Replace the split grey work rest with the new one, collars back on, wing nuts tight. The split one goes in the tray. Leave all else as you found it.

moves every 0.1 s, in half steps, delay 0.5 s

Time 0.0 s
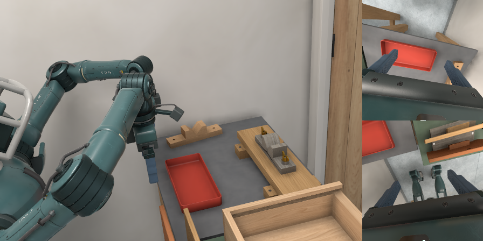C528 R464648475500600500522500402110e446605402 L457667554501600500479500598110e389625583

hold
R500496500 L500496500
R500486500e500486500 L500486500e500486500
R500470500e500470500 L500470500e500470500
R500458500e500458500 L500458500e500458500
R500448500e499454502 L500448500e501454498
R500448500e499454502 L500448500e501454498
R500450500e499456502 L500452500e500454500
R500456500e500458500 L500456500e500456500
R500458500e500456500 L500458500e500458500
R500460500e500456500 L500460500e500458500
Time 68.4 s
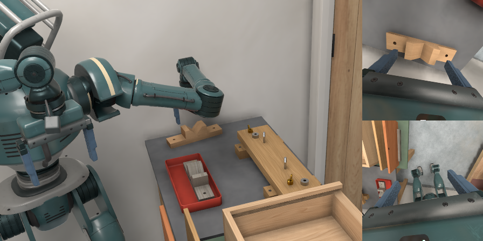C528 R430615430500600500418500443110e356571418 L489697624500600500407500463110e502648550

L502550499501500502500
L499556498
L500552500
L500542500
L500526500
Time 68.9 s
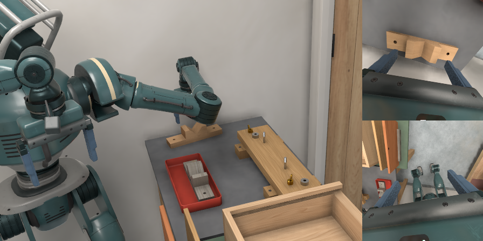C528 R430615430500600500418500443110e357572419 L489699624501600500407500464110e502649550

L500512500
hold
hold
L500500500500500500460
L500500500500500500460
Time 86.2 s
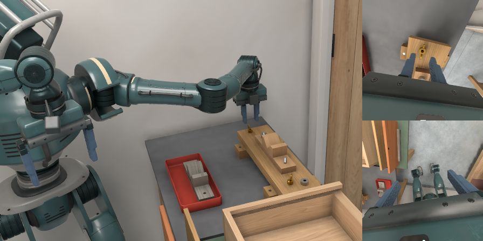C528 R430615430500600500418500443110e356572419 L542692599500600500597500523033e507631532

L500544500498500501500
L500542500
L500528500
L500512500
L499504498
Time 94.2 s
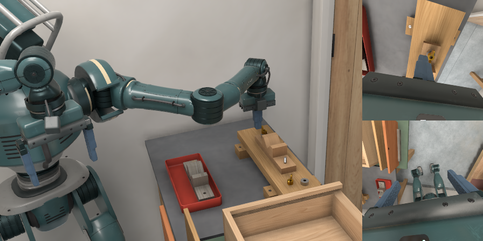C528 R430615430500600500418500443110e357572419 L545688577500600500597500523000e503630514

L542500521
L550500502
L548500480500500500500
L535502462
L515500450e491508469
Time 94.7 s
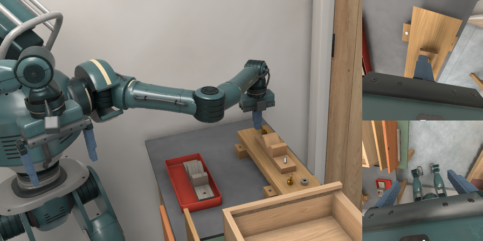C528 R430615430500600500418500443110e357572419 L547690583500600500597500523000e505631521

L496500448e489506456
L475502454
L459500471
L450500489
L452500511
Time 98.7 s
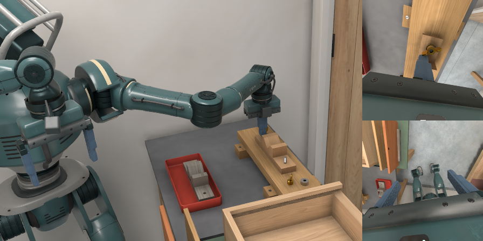C528 R430615430500600500418500443110e357572419 L546691573500600500597500523000e502631512

L549500509
L549500486
L538502468
L521502453
L504500453e491506464
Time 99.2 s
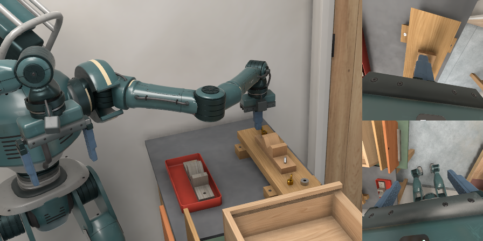C528 R430615430500600500418500443110e357572419 L549691584499600500597501523000e506631523

L492500462
L487500479
L492500493
hold
hold
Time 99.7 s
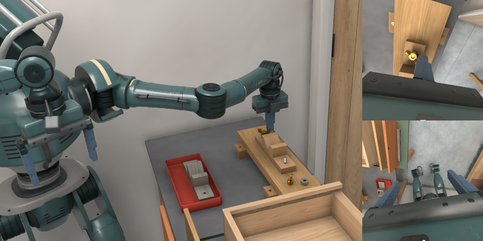C528 R430615430500600500418500443110e357572419 L556691577500600501597500523000e505631522

L502490504
L502480508
L494476510500498500500
L486482512500496500533
L481490512500494500500
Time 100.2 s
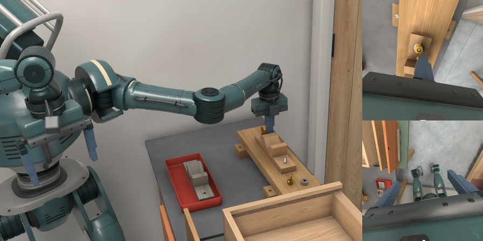C528 R430615430500600500418500443110e357572419 L555691574500600500597500523000e505632519

L481498512500494500500
L486504507500494500500
L491510504500494500500
L496518502
L498526501500498500500
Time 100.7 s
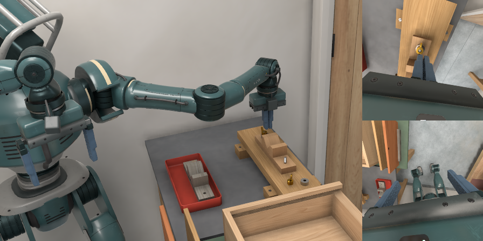C528 R430615430500600500418500443110e357572419 L553687577500600500597500526012e505630519

L500526500
L500522500
L500514500
L500508500
L500504500
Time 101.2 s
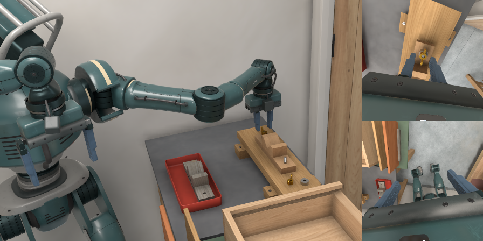C528 R430615430500600500418500443110e357572419 L550690578500600500596500530033e505631519

hold
hold
L500500500500500500467
hold
hold
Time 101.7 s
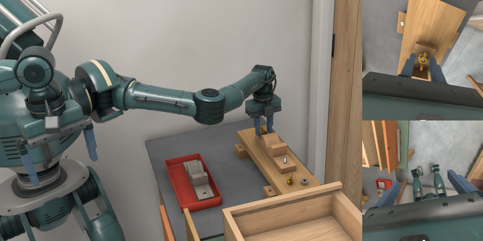C528 R430615430500600500418500443110e357572419 L550694578500600500595500530033e504633519

hold
hold
hold
hold
hold
L498500501500520500500
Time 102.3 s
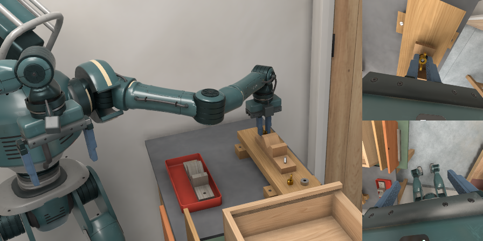C528 R430615430500600500418500443110e357572419 L551694578500600500596500530017e504633519

L498500501501544502500
L497500499501570502500
L497500499501588502500e497514499
L497500499499598503500
L497500499499600503500
L497500499499602503500
L497500499501602502500
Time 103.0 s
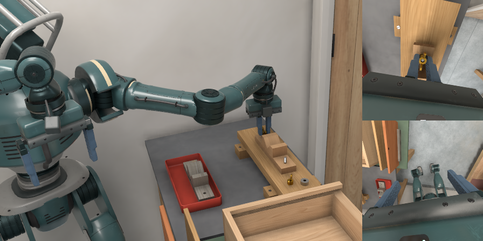C528 R430615430500600500418500443110e357572419 L551694578500600501600500502017e504633519

L497500499501602502500
L497500499501598502500
L497500499501586502500e499514503
L497500499501574502500
L500500500501568502500
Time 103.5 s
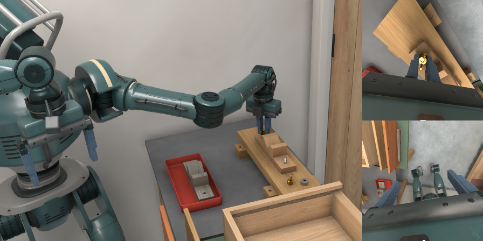C528 R430615430500600500418500443110e357572419 L551694578500600500564500423017e504636519

L500500500498566501500
L500500500498566501500
L500500500500564500500
L502500499500554500500
L502500499500542500500
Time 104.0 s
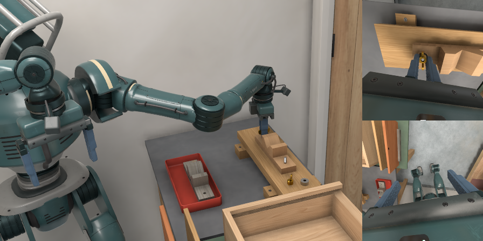C528 R430615430500600500418500443110e357572419 L550694578500600501496501400016e503638519

L500500500500526500500
hold
hold
L499500498500504500516
hold
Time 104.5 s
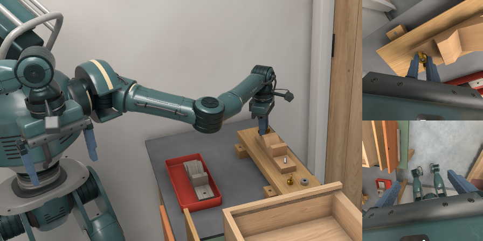C528 R430615430500600500418500443110e357572419 L550694578500600500450500413017e503639520

L500500500
hold
hold
hold
L500486500
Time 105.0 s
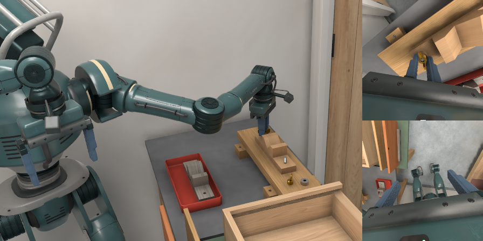C528 R430615430500600500418500443110e357572419 L550694578500600501447500415029e503640519

L500470500e503494501
L501456497500494500500
L503452492500488500504
L508462471500484500500
L518480446500480500500
L527494419500472500500
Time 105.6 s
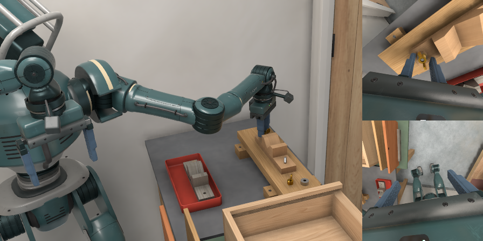C528 R430615430500600500418500443110e357572419 L551692578500600501446500416033e503639519

L531498402500468500500
L532500394500466500500
L534500393500466500500
L535502395500468500500
L534504393500470500500
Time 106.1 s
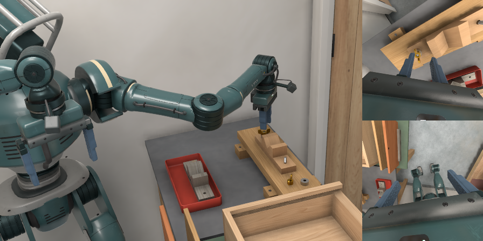C528 R430615430500600500418500443110e357573419 L553683570500600501458501409037e502635513

L534508393499470498500
L533514396499470498500
L530526404500466500500
L527534415498464501500
L518534442499468498500
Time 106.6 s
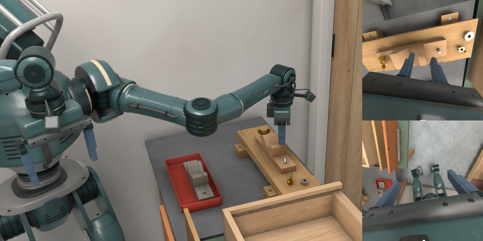C528 R430615430500600500418500443110e357572419 L562683543500600501486501401037e498632503

L509526469499478498500
L504516487500488500500
hold
hold
hold
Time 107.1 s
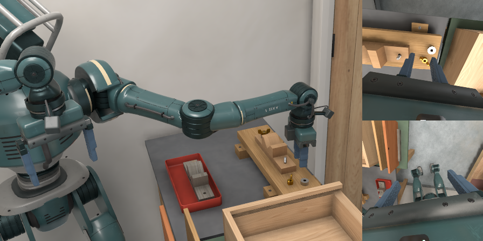C528 R430615430500600500418500443110e357572419 L569689518499600500515501401037e497632501

L500508500
L501518502499500498500
L501534502
L501542502
L498536501
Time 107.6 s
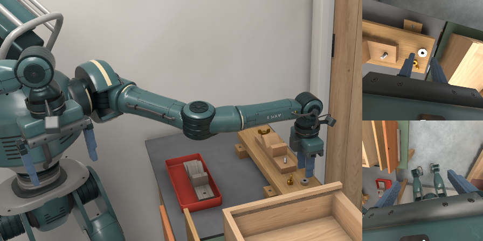C528 R430615430500600500418500443110e357573419 L570692516499600501523501403037e497633501

L500526500
L500516500
L500508500
L500504500
hold
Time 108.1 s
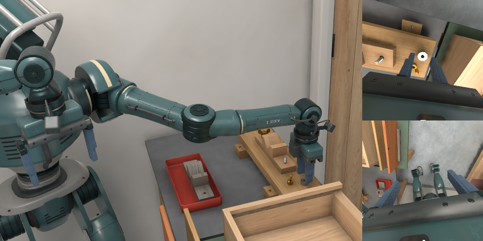C528 R430615430500600500418500443110e357573419 L570699516500600500523500403037e497637503

hold
L500500500500500500463
hold
hold
hold
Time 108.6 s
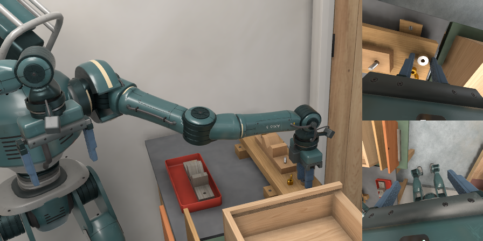C528 R430615430500600500418500443110e357573419 L570702516500600500523500403037e497638503

hold
hold
hold
hold
L500486500
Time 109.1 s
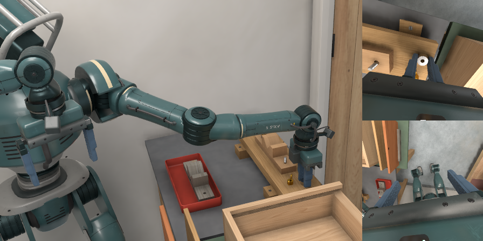C528 R430615430500600500418500443110e357573419 L570702516500600500523500403023e497638503

L500472500
L500452500500494500500
L500438500500484500500
L498434505500466500500
L492440515500452500500
L480456539500442500500e496488488
L469474563500438500500
L463490577501438502500
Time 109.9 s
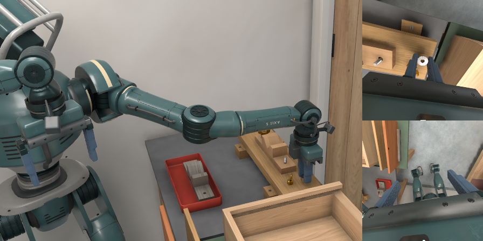C528 R430615430500600500418500443110e357573419 L570695516500600500526500403023e497634501

L463496574501444502500
L471498557500458500500
L480500537500474500500
L491500518500488500500
hold
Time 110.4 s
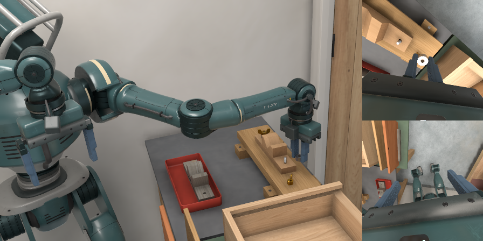C528 R430615430500600500418500443110e357572419 L566683526501600500567500426023e495630498

hold
hold
L500514500
L501526502
L503532501
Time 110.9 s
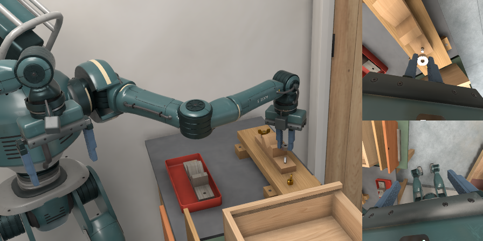C528 R430615430500600500418500443110e357572419 L560683537500600500585500447023e495630498

L503530501
L500524500
L500514500
L500510500
L500508500
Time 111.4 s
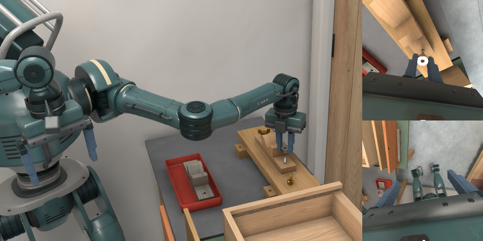C528 R430615430500600500418500443110e357572419 L560687537500600500585500447023e495632499

L498508501
L500508500
hold
hold
hold
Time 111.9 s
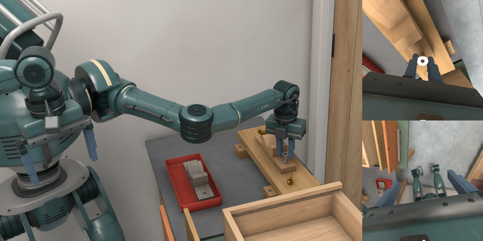C528 R430615430500600500418500443110e357572419 L560692537500600500585500447023e495634499

L500506500
L500514500
L500520500
L500518500
L500512500
L500506500500498500514
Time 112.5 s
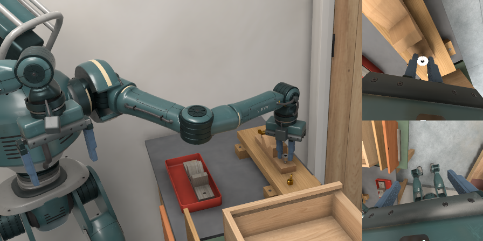C528 R430615430500600500418500443110e357572419 L560693537500600500585500447023e495635499

hold
L500502500
hold
hold
hold
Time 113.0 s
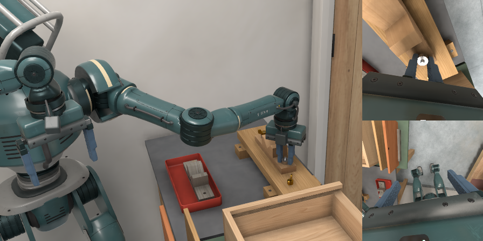C528 R430615430500600500418500443110e357572419 L560697537500600500585500447023e495637500

L500486500
L500472500
L499458498500498500500
L500454491500496500496
L500462469500494500500
L499480445500492500500
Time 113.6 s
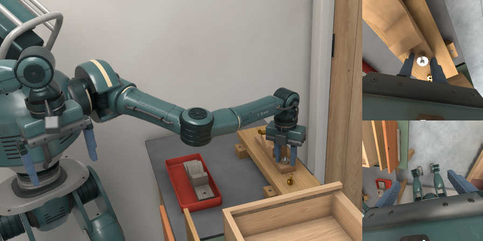C528 R430615430500600500418500443110e357572419 L560697537500600500585500448037e495636500

L498504425501488502500
L498524420501486502500
L498532438500490500500
L500528464500494500500
L500516487
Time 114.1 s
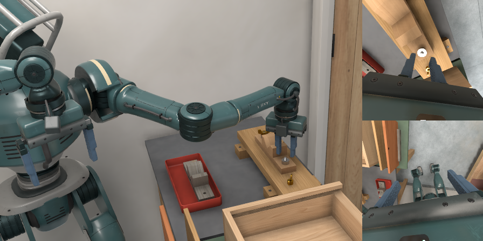C528 R430615430500600500418500443110e357572419 L560687532500600500587500450033e493631496

hold
hold
L500500500
L500502500
L500516500499500498500
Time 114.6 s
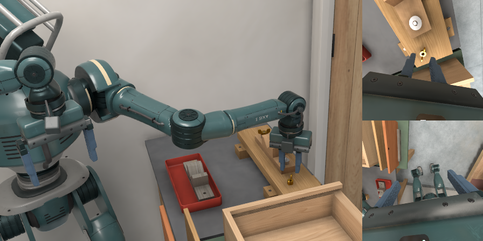C528 R430615430500600500418500443110e357572419 L560692518499600501591501458033e490634492

L500532500
L500542500
L501540502
L501528502
L500514500
hold
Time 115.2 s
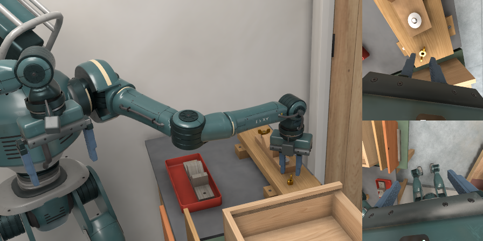C528 R430615430500600500418500443110e357572419 L560695518500600500591500458033e490635492

hold
L500500500500500500467
hold
hold
hold
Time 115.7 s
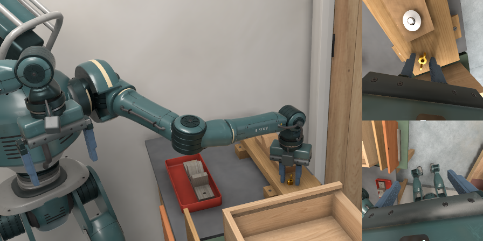C528 R430615430500600500418500443110e357572419 L560702518500600500591500458033e490638493

hold
hold
L500488500
L500474500
L499456498500496500500
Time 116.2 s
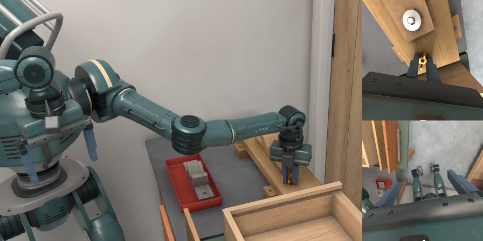C528 R430615430500600500418500443110e357572419 L560702518500600500591500458017e490638493

L500444500500490500500
L502436504500474500500
L501440511500458500500
L501454533500448500500
L502468557500446500500
L502484575501448502500
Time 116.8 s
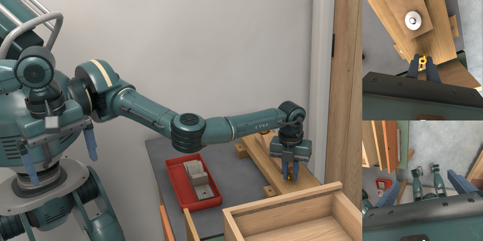C528 R430615430500600500418500443110e357572419 L560696518500600500592500460017e490634492

L504494574500452500500e523504533
L502500557500464500500
L500500536500478500500
L499500516500490500500
hold
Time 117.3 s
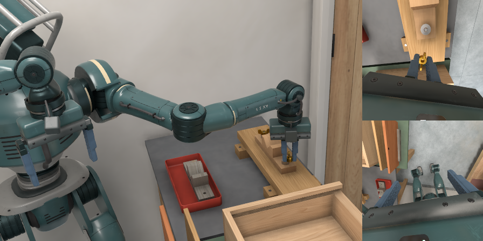C528 R430615430500600500418500443110e357572419 L560683526500600500600500499017e493628495

hold
L500514500
L498526501
L498532501
L499528498
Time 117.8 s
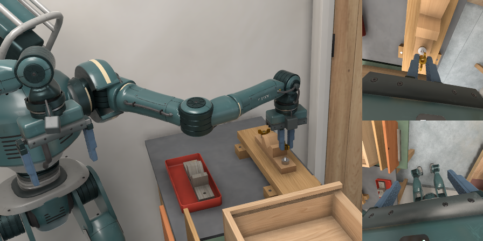C528 R430615430500600500418500443110e357572419 L561683537500600500597500523017e496629499

L499522498
L500516500
L500512500
L500508500
L500506500
